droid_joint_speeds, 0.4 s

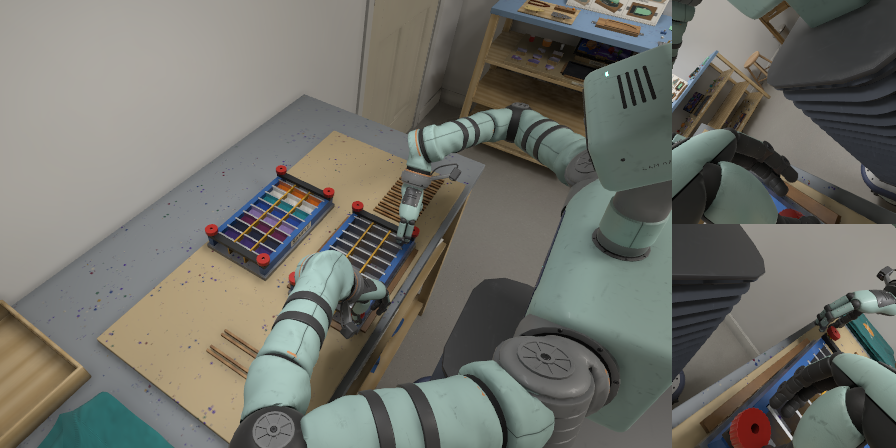R joints 58 62 -49 123 120 -78 -13, 373 -109 76, 0 -1 -100, -18 98 -1, 30, tips 10 18 104, 20 59 105, 5 62 105. L joints 85 72 -84 126 134 -58 -42, 342 121 76, 0 0 -100, 42 91 0, 31, tips 16 -17 104, 20 -62 105, 6 -59 105. Torso joints 222. Base. Camera 195 530 784, 34 -59 -73, -84 -54 5

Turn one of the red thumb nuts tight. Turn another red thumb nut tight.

[-0.09, 0.11, 0.01, 0.27, -0.11, 0.09, 0.12, 0.60, 0.005, -0.003, 0.000, 0.000, 0.003, 0.000, 0.000, 0.000, 0.000, 0.03, -0.20, 0.03, -0.25, 0.07, -0.08, -0.01, 0.61, -0.006, -0.003, 0.001, 0.000, 0.000, 0.000, 0.000, -0.003, 0.003, 0.001, 0.000, 0.000, 0.000]
